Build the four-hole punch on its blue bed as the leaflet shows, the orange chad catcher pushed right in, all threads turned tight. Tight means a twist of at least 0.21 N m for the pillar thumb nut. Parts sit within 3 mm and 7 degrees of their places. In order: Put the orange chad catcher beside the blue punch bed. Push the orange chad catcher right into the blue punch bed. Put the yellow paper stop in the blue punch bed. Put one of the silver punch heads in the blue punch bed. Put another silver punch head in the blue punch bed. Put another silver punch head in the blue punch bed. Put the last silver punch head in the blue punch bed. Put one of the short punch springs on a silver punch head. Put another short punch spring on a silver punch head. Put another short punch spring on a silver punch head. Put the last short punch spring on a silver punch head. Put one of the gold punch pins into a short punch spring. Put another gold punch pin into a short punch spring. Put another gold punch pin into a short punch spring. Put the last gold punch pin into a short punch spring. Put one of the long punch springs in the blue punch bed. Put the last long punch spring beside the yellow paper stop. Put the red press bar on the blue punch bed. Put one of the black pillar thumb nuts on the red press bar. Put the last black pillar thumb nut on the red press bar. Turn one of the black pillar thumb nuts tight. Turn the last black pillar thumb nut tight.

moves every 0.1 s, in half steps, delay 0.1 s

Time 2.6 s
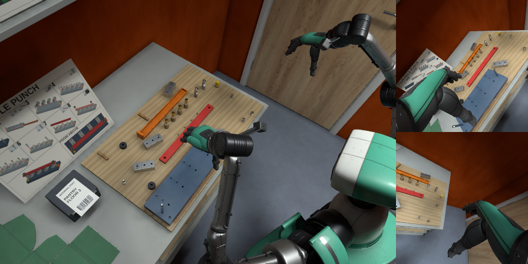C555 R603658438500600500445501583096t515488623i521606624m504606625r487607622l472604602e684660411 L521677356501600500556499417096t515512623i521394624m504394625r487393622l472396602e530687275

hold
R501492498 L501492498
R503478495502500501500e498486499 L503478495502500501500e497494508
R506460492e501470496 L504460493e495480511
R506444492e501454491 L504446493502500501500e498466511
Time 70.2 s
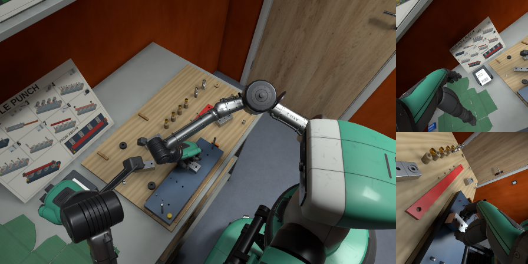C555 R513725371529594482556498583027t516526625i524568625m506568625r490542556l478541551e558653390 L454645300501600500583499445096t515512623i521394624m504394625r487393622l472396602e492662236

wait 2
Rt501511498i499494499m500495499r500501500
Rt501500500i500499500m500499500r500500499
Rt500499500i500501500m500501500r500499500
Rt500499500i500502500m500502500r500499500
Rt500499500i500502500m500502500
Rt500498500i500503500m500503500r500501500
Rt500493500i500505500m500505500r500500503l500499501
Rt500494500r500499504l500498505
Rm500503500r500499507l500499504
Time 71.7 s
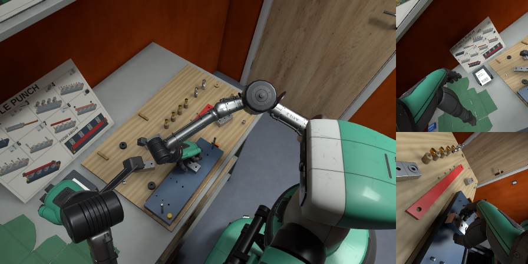C555 R513724371529594482556499583041t515519624i524574625m506575625r490540563l478539556e558652390 L453645300501600500583499445096t515512623i521394624m504394625r487393622l472396602e493662236

R485444512502482504500r500500502
R467446524504466508500r500500502
R448468535506450513500l500500501e508466488
R437492544505438518500
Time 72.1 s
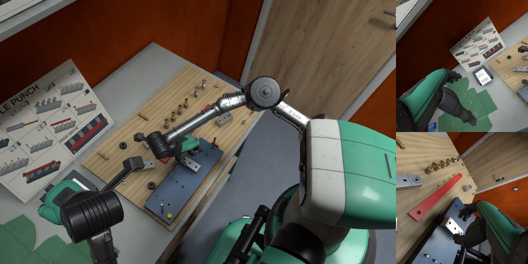C555 R510716374528595487546499589041t515519625i524574625m506575625r490540565l479539559e560648389 L454645300501600500583499445096t515512623i521394624m504394625r487393622l472396602e493662236

R432506548504432519500
R432510551501430520500
R433514549500430522500
R432512551497432522500e529510553
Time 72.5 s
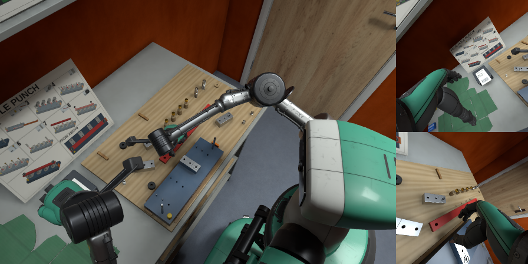C555 R495716385518598501497500600041t515519625i524574625m506575625r490540566l479538559e563644393 L453645300501600500583499445096t515512623i521394624m504394625r487393622l472396602e492662236

R432514551496432521500
R438520550495436518500
R447534544494444516500
R460540531495460511500
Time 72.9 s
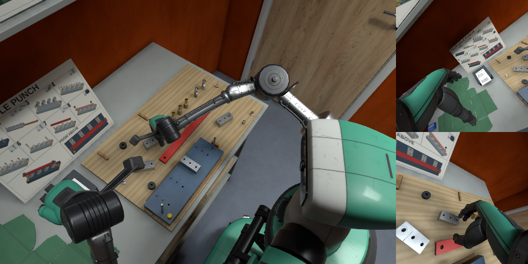C555 R483719394506600503458500591041t515519625i524574625m506575625r490540566l479538559e567647400 L454645300501600500583499445096t515512623i521394624m504394625r487393622l472396602e493662236

R479538517496478507500
R495528504
R500514500
hold
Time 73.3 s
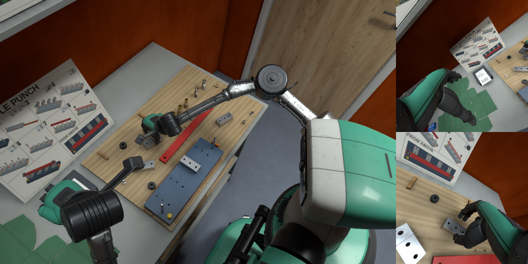C555 R477726398501600501441500581041t515519625i524574625m506575625r490540566l479538559e569652405 L453645300501600500583499445096t515512623i521394624m504394625r487393622l472396602e493662236

hold
hold
R502510501
R502520501501500503500
R502528501
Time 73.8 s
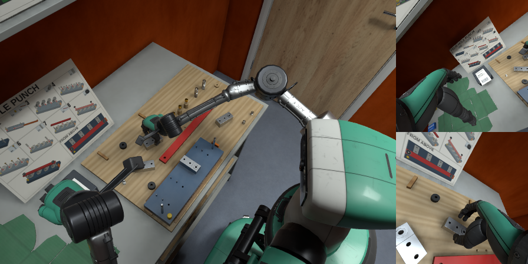C555 R477728398501600501441500581041t515519625i524574625m506575625r490540566l479538559e569653405 L453645300501600500583499445096t515512623i521394624m504394625r487393622l472396602e493662236

R500526500
R501516498
hold
hold
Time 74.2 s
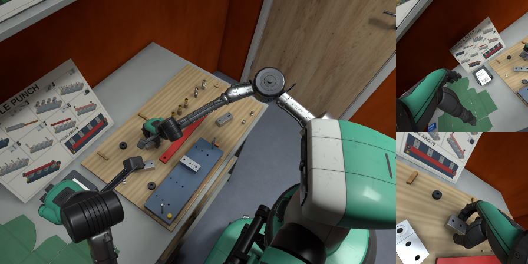C555 R477732398500600501441499581041t515519625i524574625m506575625r490540566l479538559e568655405 L453645300501600500583499445096t515512623i521394624m504394625r487393622l472396602e493662236

hold
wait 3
R501500503
hold
hold
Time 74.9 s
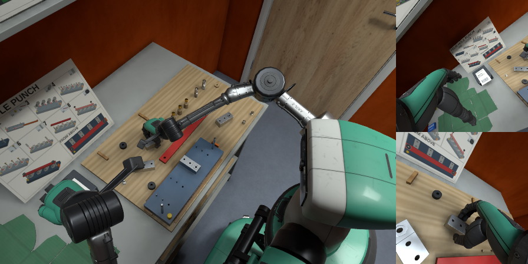C555 R477732399500600501441499581041t515519625i524574625m506575625r490540566l479538559e569655405 L453645300501600500583499445096t515512623i521394624m504394625r487393622l472396602e493662236

hold
Rt500503500i500497500m500497500
Rt500505500i500495500m500495500
Rt500505500i500495500m500495500
Rt500505500i500495500m500495500
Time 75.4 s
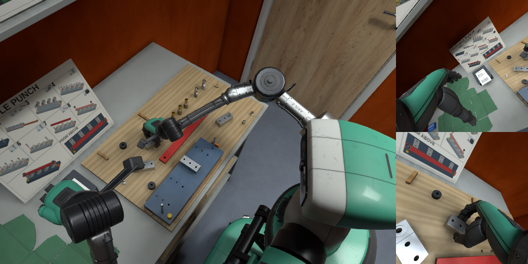C555 R477732399500600501441499581032t515523625i524570625m506570625r490540566l479538559e569655405 L453645300501600500583499445096t515512623i521394624m504394625r487393622l472396602e493662236

Rt500505500i500495500m500495500
Rt499500500i500495500m500495500
Rt500502500i500499500m500499500
Rt501510498i499496499m500497498r500500499l500501499
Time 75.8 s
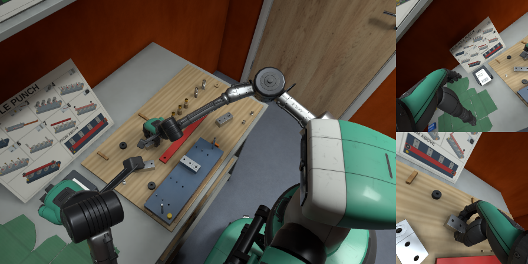C555 R477732399500600501441499581028t515523625i524566626m506566626r490540566l479538559e569655405 L453645300501600500583499445096t515512623i521394624m504394625r487393622l472396602e493662236

Rt502520495i499494498m500494497r500500497l501501498
Rt502523493i498490497m500490496l501501497
R500496500r500500497
R500484500t501522493i499488496m499489496r500500497l500500498e502484497
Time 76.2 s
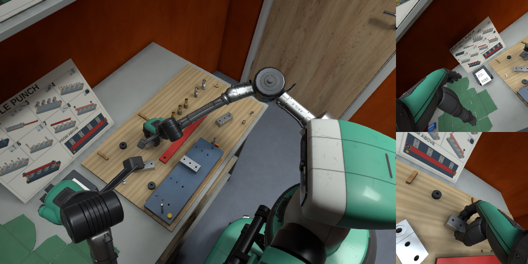C555 R477732399500600501441499581025t516527624i523567625m506567625r490540563l479540556e569655405 L453645300501600500583499445096t515512623i521394624m504394625r487393622l472396602e493662236

R501466498r500500497l500500498
R502442497500502500500i499488497r500500497l500500498
R506426492500508500500
R518426469500524500500t502522493i498489497m500489496r500501497l500501498
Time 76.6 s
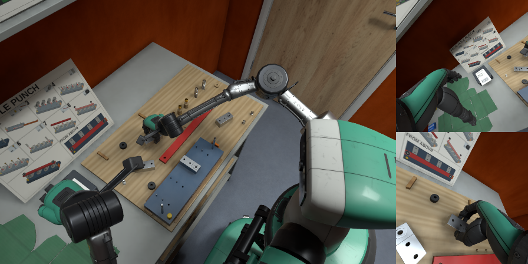C555 R477724398500600501442499582025t515527624i524566625m506566625r490540560l479540554e570652405 L453645300501600500583499445096t515512623i521394624m504394625r487393622l472396602e492662236

R533438443500544500500e487460465
R546462420500562500500e469468446
R551482409501572498500r500501498l500501498
R555498404501576498500
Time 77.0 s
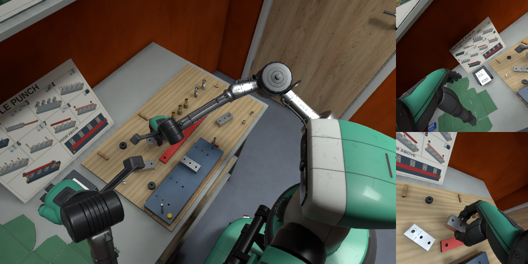C555 R484714387499600501471499596025t515527624i524566626m506566625r490541558l479541552e568644399 L454645300501600500583499445096t515512623i521394624m504394625r487393622l472396602e493662236

R556496405500578500500
R558498406500578500500r499501499e458530448
R556498405498578499500e460556459
R551510414498570499500e465554462
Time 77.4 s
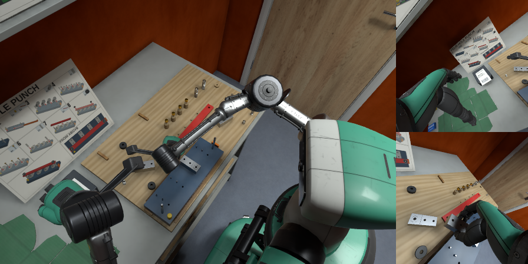C555 R496713365500600502530498595024t515527624i524566626m506566625r490542556l478542551e557650386 L454645300501600500583499445096t515512623i521394624m504394625r487393622l472396602e492662236

R543522428499560497500e475530459
R528532454501538498500e483524472
R514532478500518500500
R503524495498506499500
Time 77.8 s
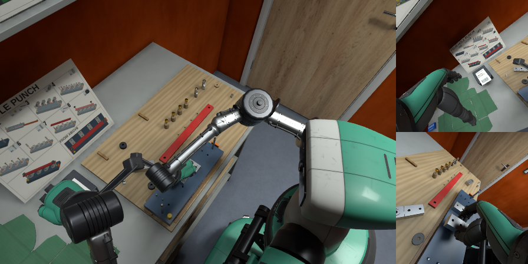C555 R502717355501600503556498583024t515527624i524566626m506566625r490542556l478542551e554654381 L453645300501600500583499445096t515512623i521394624m504394625r487393622l472396602e492662236

hold
hold
hold
hold
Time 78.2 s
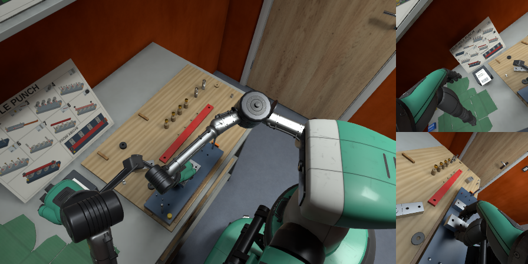C555 R502720355501600502557498582024t515527624i524566626m506566625r490542556l478542551e553656381 L453645300501600500583499445096t515512623i521394624m504394625r487393622l472396602e492662236

hold
R500502500499502502500
R500506500
R501510498499502502500
R503510499
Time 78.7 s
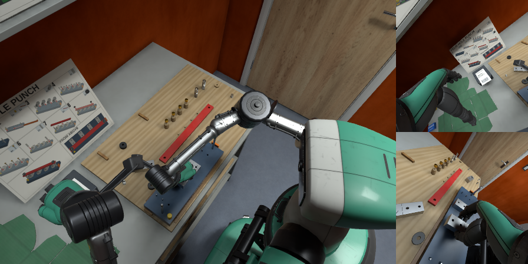C555 R502721355500600501558499582024t515527624i524566626m506566625r490542556l478542551e553657381 L453645300501600500583499445096t515512623i521394624m504394625r487393622l472396602e492662236

R502510501
R500510500
R500514500e498520503
R501516498e498524503
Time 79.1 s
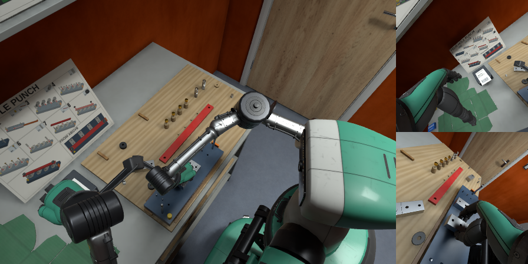C555 R502723355500600501558499582024t515527624i524566626m506566625r490542556l478542551e553659381 L453645300501600500583499445096t515512623i521394624m504394625r487393622l472396602e492662236

hold
R500502500
Rt503522493r500501500
hold
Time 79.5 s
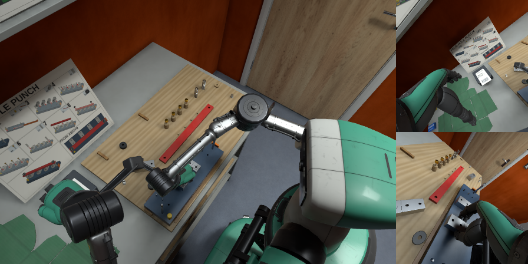C555 R502725355500600501558499581024t515527624i524566626m506566625r490542556l478542551e553661382 L454645300501600500583499445096t515512623i521394624m504394625r487393622l472396602e493662236

hold
Rt501511497i499494498m500495498
Rt499500500i500499500m500500501r500499500
Rt500499500i500501500m500501500
Rt500499500i500502500m500502500
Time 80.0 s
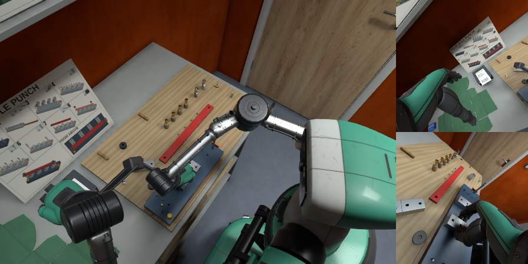C555 R502725355500600501558499582027t515525625i524567626m506567626r490542556l478542551e553661382 L453645300501600500583499445096t515512623i521394624m504394625r487393622l472396602e493662236

Rt500499500i500502500m500502500
Rt500498500i500503500m500503500
Rt500494500i500507500m500506500r500500503l500499503
Rt500495500i500506500r500499504
Rr500498507l501498506
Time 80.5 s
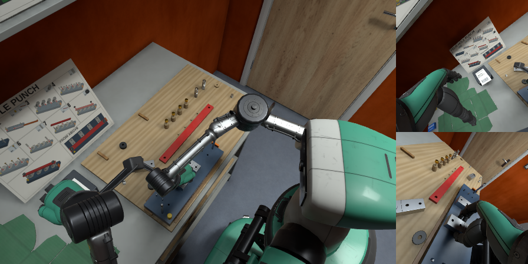C555 R502725355500600501558499582035t515522625i524571626m506571626r490542557l478541551e553661382 L453645300501600500583499445096t515512623i521394624m504394625r487393622l472396602e492662236

Rl500499504
Rr500500504l500500503
Rr500500502l500500502
R502492501r500500502l501499502
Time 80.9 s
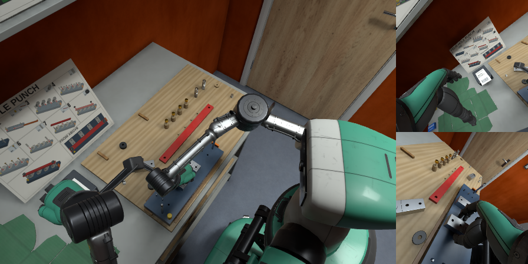C555 R502725355500600501558499582041t515519625i524575626m506575626r490540564l478540557e553661382 L453645300501600500583499445096t515512623i521394624m504394625r487393622l472396602e492662236

R500476500l501500501e503482499
R491458506501492503500r500500501l501500501e504466498
R474442514504478508500e509460501
R453450526507458514500l500500501e510478514
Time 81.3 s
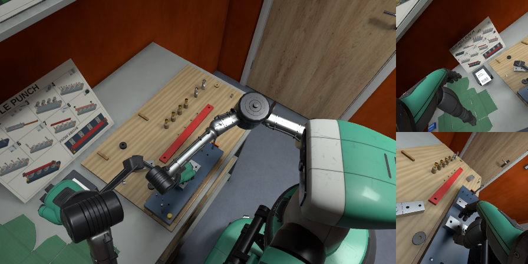C555 R501719356499600501555499584041t515518625i524575626m506575626r490540566l479539559e554656382 L453645300501600500583499445096t515512623i521394624m504394625r487393622l472396602e492662236

R433476539510442521500e512506532
R420504547509432526500e517520547
R415514551506428531500
R419522549502430530500
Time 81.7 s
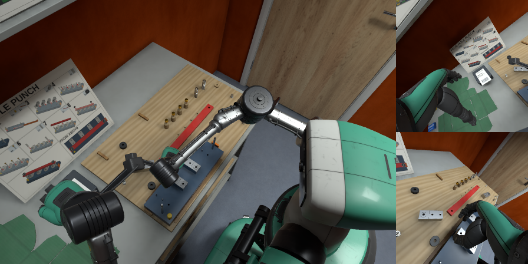C555 R489715362486599504524500597041t515518625i524575626m506575626r490540566l479539560e556657387 L454645300501600500583499445096t515512623i521394624m504394625r487393622l472396602e492662236

R428534546499436526500
R446540534498452521500
R471542519499474512500
R489532505499490504500
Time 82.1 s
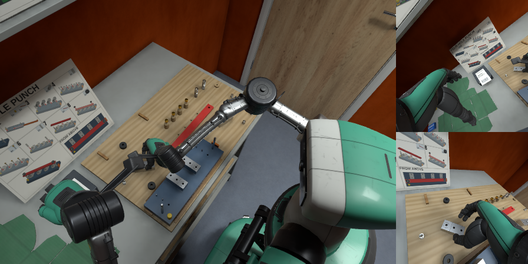C555 R473722372469595494479500598041t515518625i524575626m506575626r490540566l479539560e562661398 L454645300501600500583499445096t515512623i521394624m504394625r487393622l472396602e492662236

R498518499
hold
hold
hold
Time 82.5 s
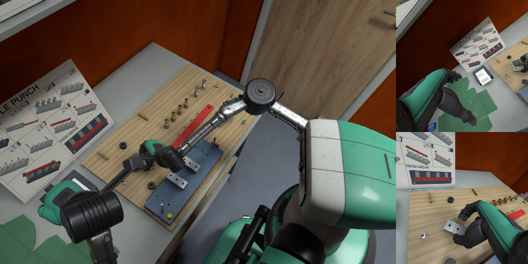C555 R473725372468595493477499597041t515518625i524575626m506575626r490540566l479539560e562662399 L454645300501600500583499445096t515512623i521394624m504394625r487393622l472396602e492662236

R500508500501500503500
R500516500501498503500
R501524498
R500526500
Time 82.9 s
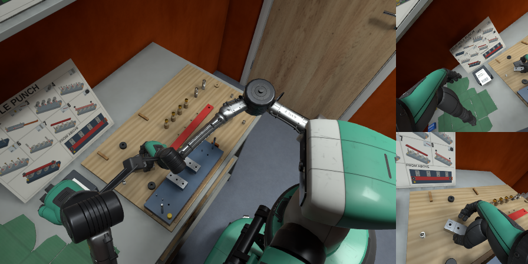C555 R473727372467594493476499597041t515518625i524575626m506575626r490540566l479539560e562663399 L453645300501600500583499445096t515512623i521394624m504394625r487393622l472396602e492662236

R501526498
R502522501
hold
R500502500
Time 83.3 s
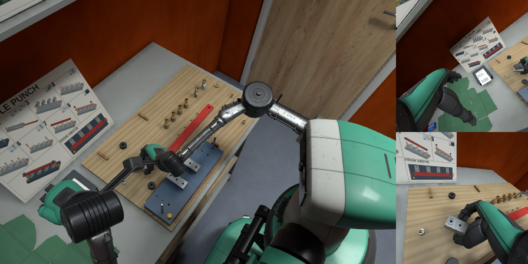C555 R473732372467594493476499597041t515518625i524575626m506575626r490540566l479539560e561666399 L453645300501600500583499445096t515512623i521394624m504394625r487393622l472396602e492662236

hold
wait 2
Rt500506500i500494500m500494500
hold
Rt500505500i500494500m500494500
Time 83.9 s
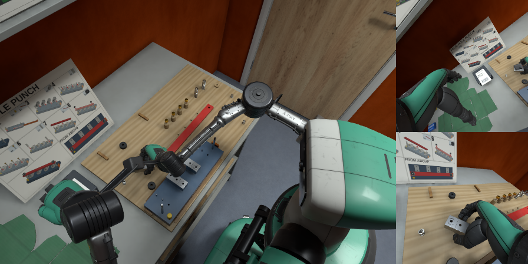C555 R473732372467594493476499597039t515520625i524574626m506573626r490540566l479539560e561666399 L453645300501600500583499445096t515512623i521394624m504394625r487393622l472396602e492662236

Rt500505500i500494500m500494500
Rt500505500i500494500m500494500
Rt500501499i500498499m500499499
Rt500509498i499496499m500496498r500500499l500500499
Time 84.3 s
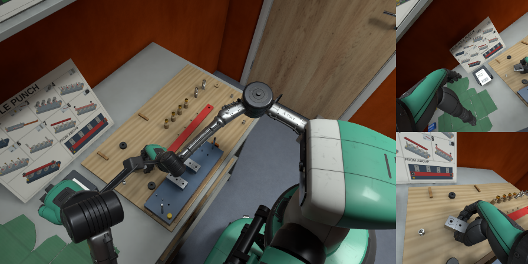C555 R473732372467594493476499597027t515524625i524566626m506566626r490540566l479539560e561666399 L454645300501600500583499445096t515512623i521394624m504394625r487393622l472396602e492662236

Rt501518495i499493498m500493497r500500497l500500497
Rt502523493i499489497m499490496l501500497
Rr500500497
R500492500i498489497m499489496r500500497l501501498
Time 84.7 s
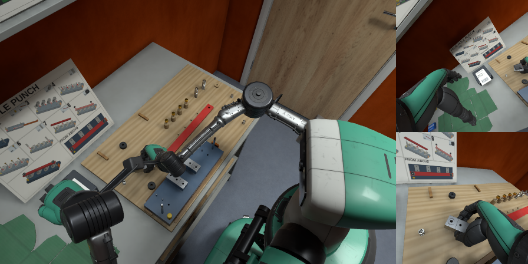C555 R473732372467594493476499597025t515526624i524566626m506566625r490540563l479539557e561666399 L453645300501600500583499445096t515512623i521394624m504394625r487393622l472396602e492662236

R500478500l501500498
R502460497500490500500r500500497l500500498
R509446489500474500500l500500498
R513446480500454500500r500501497l500500498
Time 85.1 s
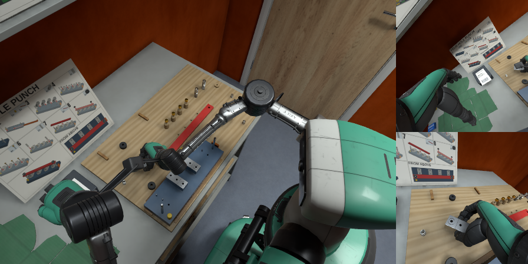C555 R473726371468594490469499595025t515527624i523566626m506566625r490540560l479540554e563663401 L453645300501600500583499445096t515512623i521394624m504394625r487393622l472396602e492662236

R518458473500438500500e544472546
R518474469500428500500r500501498l500501498e549482550
R520482467500424500500e548492547
R519488465500422500500e542498538
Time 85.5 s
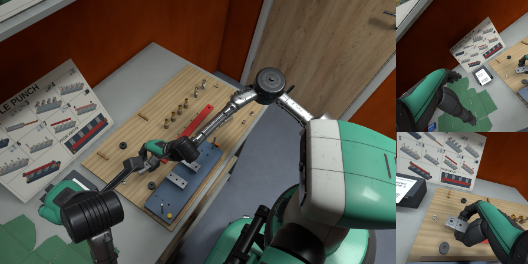C555 R477720364476594477429499571025t515527624i523566626m506566625r490541557l479541552e572659410 L454645300501600500583499445096t515512623i521394624m504394625r487393622l472396602e492662236

R517486463499420502500r499501499l500501499e538502533
R518488462497420501500e529504524
R518492462498422499500
R517488463498422499500i499488497r500502499
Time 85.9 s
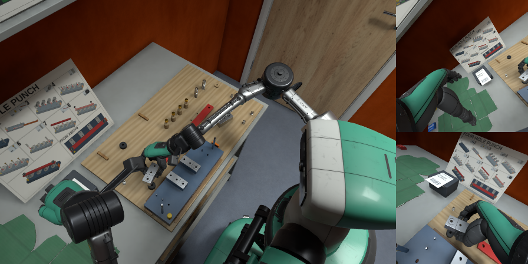C555 R481718356492594467403500523025t515527624i523566626m506566625r490542556l478542551e578660415 L454645300501600500583499445096t515512623i521394624m504394625r487393622l472396602e492662236

R516490462498422499500
R517488461499422502500
R518490459499422502500
R518490459500420500500
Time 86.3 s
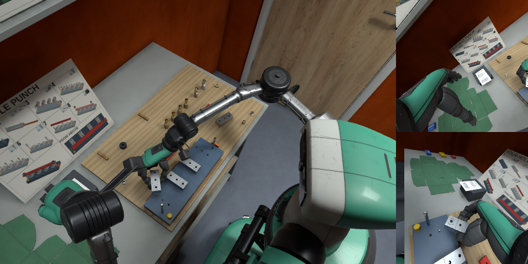C555 R485716348510594468405500470024t515526624i523566626m506566625r490543556l478542551e576667414 L453645300501600500583499445096t515512623i521394624m504394625r487393622l472396602e492662236

R518492459498420499500
R518498459500424500500e454530454
R517508463500432500500e455522453
R513516473500448500500e463518458
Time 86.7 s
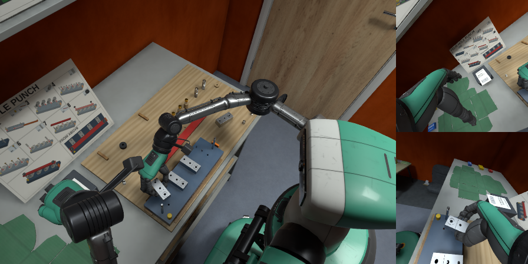C555 R489715341526594477432500426024t515526624i523566626m506566625r490543556l478542551e567674406 L453645300501600500583499445096t515512623i521394624m504394625r487393622l472396602e492662236

R508528484500470500500e479522474
R502524494499486502500e492514487
R503516499500496500500
hold
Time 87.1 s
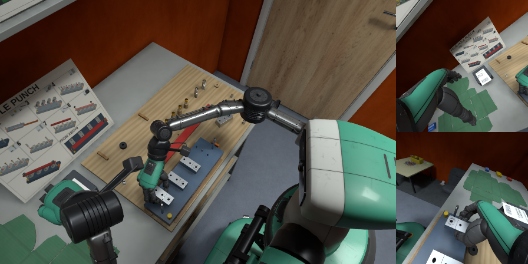C555 R490720339529594480444500417024t515526624i523566626m506566625r490543556l478542551e564677402 L453645300501600500583499444096t515512623i521394624m504394625r487393622l472396602e492662236

hold
hold
R500502500
R499506502497500501500
R500510500
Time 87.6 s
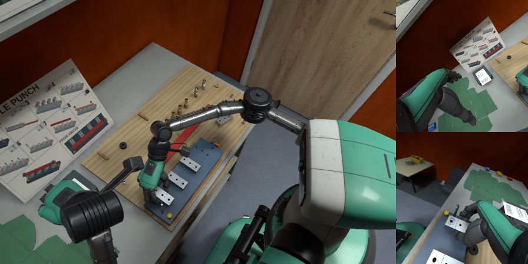C555 R490720339529594480444500417024t515526624i523566626m506566625r490543556l478542551e564677402 L453645300501600500583499445096t515512623i521394624m504394625r487393622l472396602e492662236

R500508500
R500510500
R500512500
R500514500
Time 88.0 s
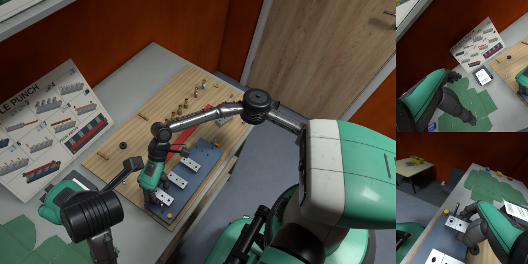C555 R490723339529593479444499417025t515526624i523566626m506566625r490543556l478542551e564679402 L453645300501600500583499445096t515512623i521394624m504394625r487393622l472396602e492662236

R500516500
hold
R500504500
hold
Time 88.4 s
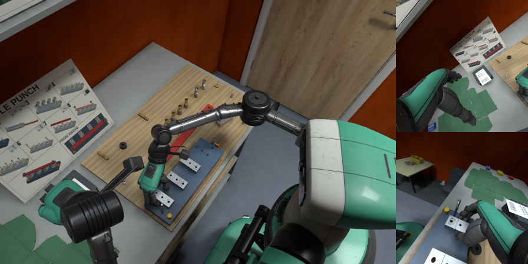C555 R490725339529593479444499417025t515526624i523566626m506566625r490543556l478542551e564680402 L453645300501600500583499445096t515512623i521394624m504394625r487393622l472396602e492662236

hold
Rt501511497i499494498m500494498
Rt501500500i500499500m500499500
Rt500499500i500501500m500501500
Rt500499500i500502500m500502500
Rt500499500i500502500m500502500
Rt500498500i500503500m500503500
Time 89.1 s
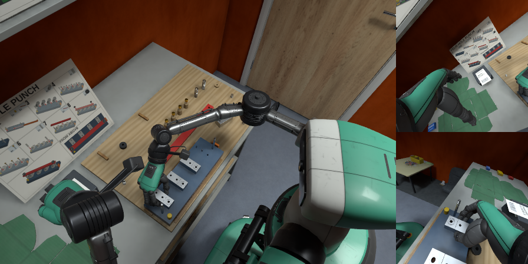C555 R490725339529594479444499417029t515524624i523568626m506568626r490543556l478542551e564680402 L453645300501600500583499445096t515512623i521394624m504394625r487393622l472396602e492662236

Rt500494500i500508500m500507500r500498504l500499503
Rt500495500i500506500
Rt500497500r500498507l501498506
Rr500500504
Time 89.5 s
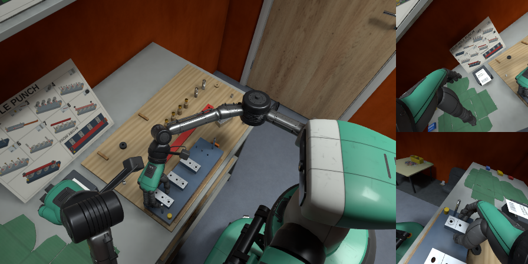C555 R490725339529594479444499417041t515519624i523575626m506575626r490541559l478540554e564680402 L453645300501600500583499445096t515512623i521394624m504394625r487393622l472396602e492662236

R500492500r500500504l500500503
R500480500l500500502
R501454498r500500502
R503426499
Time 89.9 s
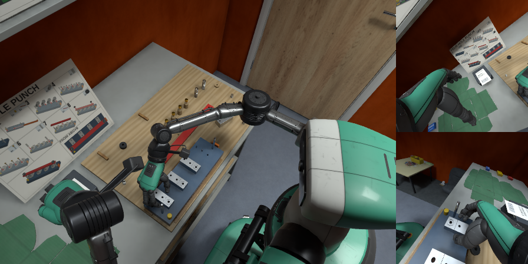C555 R490721339529594479444499417042t515518624i523575626m506575626r490541564l478539558e564678402 L453645300501600500583499445096t515512623i521394624m504394625r487393622l472396602e492662236

R508406510500496500500r500499501l501500501e501452506
R517398526500490500500r500499501
R534418554500480500500
R552456583500468500500
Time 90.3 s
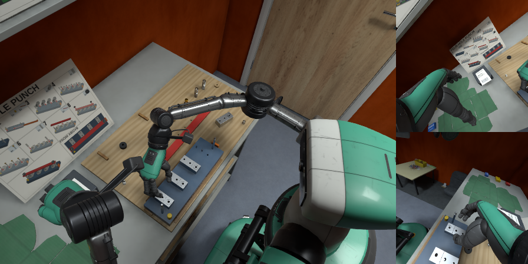C555 R493703344529594481449499414042t515518624i523575626m506575626r490540566l479539559e566670405 L454645300501600500583499445096t515512623i521394624m504394625r487393622l472396602e492662236

R566490602501458498500e533502537
R571504610501454498500e534502535
R571504610501454498500e534502532
R571504610500454500500e533504529
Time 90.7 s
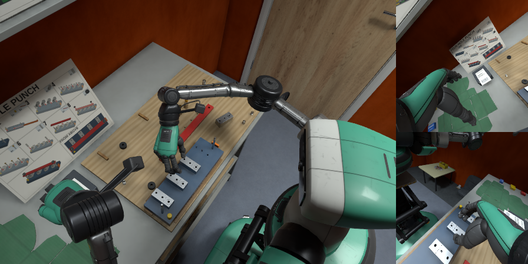C555 R507701365533594491476499403042t515518624i523575626m506575626r490540566l479539559e573670412 L453645300501600500583499444096t515512623i521394624m504394625r487393622l472396602e492662236

R571506610500454500500e534504528
R572506611501454498500e534502525
R572506611501454498500e534496525
R572506611501454498500e538474526
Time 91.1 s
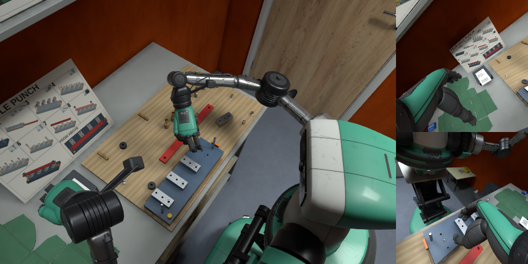C555 R520702384534594500503499400042t515518624i523575626m506575626r490540566l479539559e579671416 L454645300501600500583499445096t515512623i521394624m504394625r487393622l472396602e492662236

R572506611501454498500e542442523
R573504609501454498500e545412516
R573504609501454498500e541398503
R572506611500456500500e537404496 Le500498500
